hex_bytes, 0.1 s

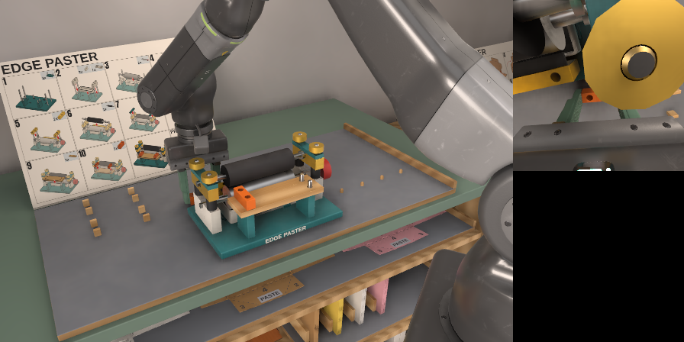R -125 470 781, 0 100 0, -94 0 -34, 49. Base. Camera 1319, -2 48 88, 100 4 0

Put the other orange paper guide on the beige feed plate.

8008057CC800800800A43800800800
